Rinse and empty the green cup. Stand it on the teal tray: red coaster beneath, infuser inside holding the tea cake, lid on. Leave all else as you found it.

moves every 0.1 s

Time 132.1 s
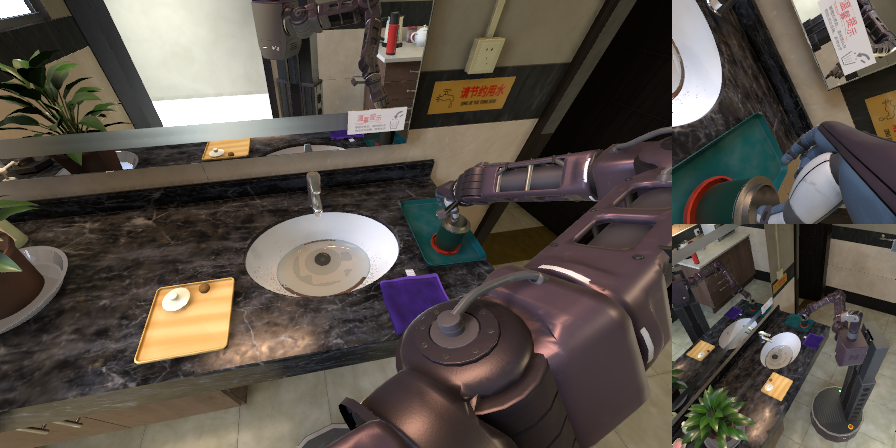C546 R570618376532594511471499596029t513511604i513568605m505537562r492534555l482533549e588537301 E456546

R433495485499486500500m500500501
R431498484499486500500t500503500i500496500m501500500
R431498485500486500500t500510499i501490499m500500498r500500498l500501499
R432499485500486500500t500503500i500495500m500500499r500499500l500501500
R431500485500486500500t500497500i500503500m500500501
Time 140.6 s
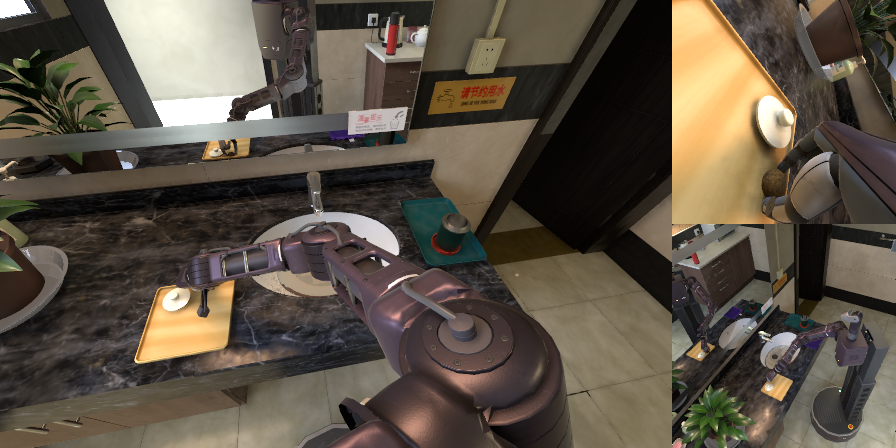C546 R411654341503594534401498514016t511518605i513558606m505537562r492534555l482533550e496592322 E456546

R500502500t502505499i500496499
Rt502509498i501493498m500500498r500500498l500500498
Rm500500497l501500498
R500497500t503511498i501493498r500500497l501500498
R500486500m500500497l501500498
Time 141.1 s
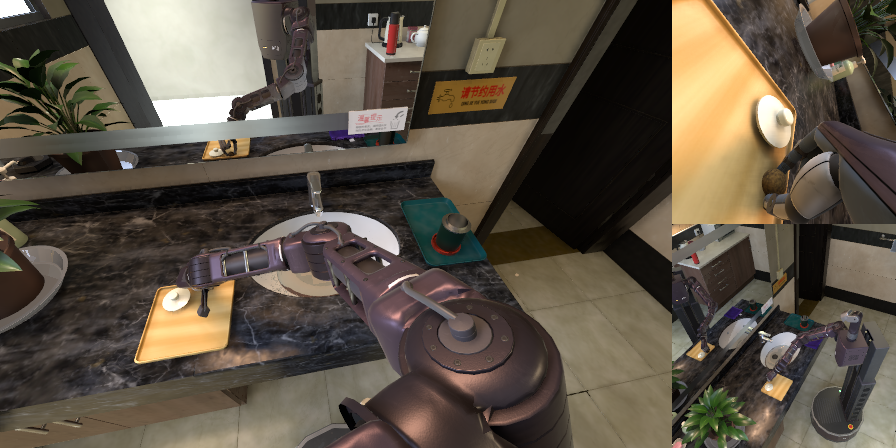C546 R411654341503594534401498514012t511521605i513555605m505537560r492534553l482533548e497591322 E456546

R499470500t502508498r500500498l500500498
R500455499t500505499i500496499m500500497r500500498l500500498e506477515
R509447500500501500500r500501498
R524448504500505500500m500500499l500501499
R541457508500508500500i501495499
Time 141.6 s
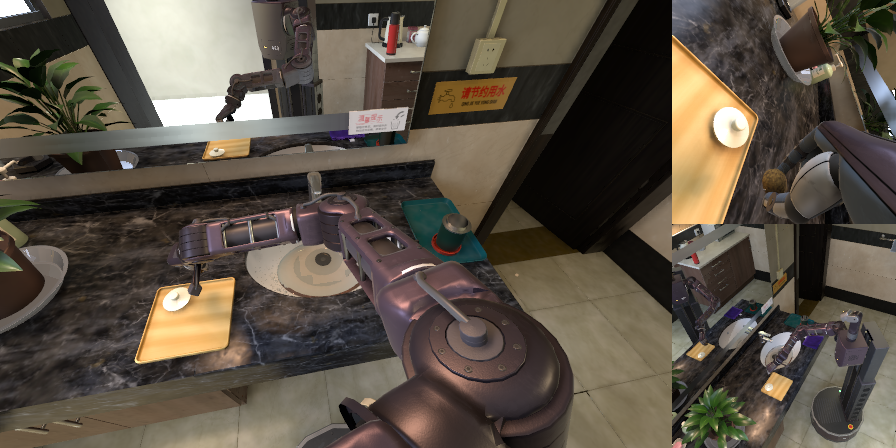C546 R418630342504594534402497518011t512522605i513555605m505537556r492535550l482534545e504582330 E456546

R556472512500511500500t500505499
R564485513500513500500t500506499i501494499
R566490514500514500500t500507498i501493498e558489507
R566491515500514500500t500508498i501492498m500500499r499501499l500500499e557486503
R567491516500515500500e559483499
